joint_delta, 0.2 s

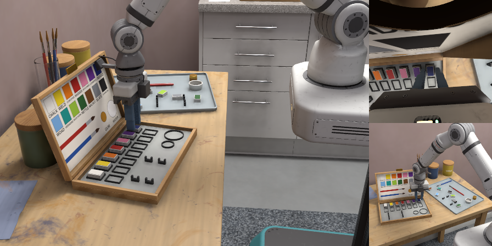R joints -24 43 100 0 38 30, 567 222 37, -1 0 -100, -12 -99 0, 26. Torso joints 541. Base. Camera 256 1203 562, 16 -87 -46, -98 -18 -1

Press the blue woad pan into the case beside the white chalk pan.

R509462527500511493500 B500500500
